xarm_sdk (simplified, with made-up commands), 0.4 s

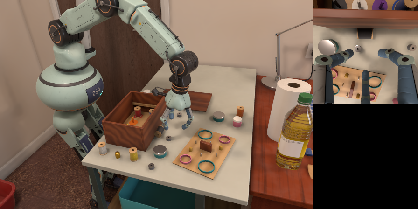R 556 -193 868, -17 1 -99, 49 87 -8, 63, tips 0 -39 146, 35 20 146, -35 20 147. Base. Camera 794 -932 1426, -33 79 -52, 94 34 -7
arm.set_servo_cartesian([556.2, -192.8, 867.9, -175.6, -8.6, 150.0])
arm.set_gripper_position(378)
arm.move_thumb(0.0, -39.4, 146.2)
arm.move_index(34.6, 19.5, 146.2)
arm.move_middle(-34.6, 19.8, 146.5)
base.move(0.0, 0.0, 0.0)

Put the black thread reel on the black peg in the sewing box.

arm.set_servo_cartesian([519.9, -195.2, 838.3, -175.6, -8.6, 149.6])
arm.set_gripper_position(383)
arm.move_thumb(0.0, -39.5, 146.2)
arm.move_index(35.3, 19.4, 146.1)
arm.move_middle(-35.5, 19.5, 146.3)
base.move(-0.2, 0.0, 0.0)
